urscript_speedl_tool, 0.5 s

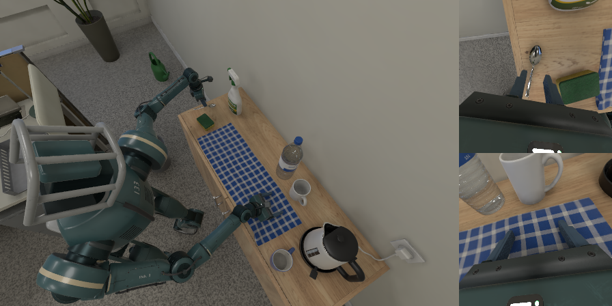R 180 1038 298, 76 54 36, 42 0 -91, 90. L -179 995 894, 21 98 3, 16 0 -99, 34. Camera 1855, -3 88 48, 100 3 0

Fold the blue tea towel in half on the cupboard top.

speedl(in_tool([0.026, 0.003, -0.041, 0.00, -0.01, 0.01]), a=5) # right
rq_move(47) # right
speedl(in_tool([-0.007, -0.006, 0.025, 0.00, 0.00, -0.01]), a=5) # left
rq_move(189) # left
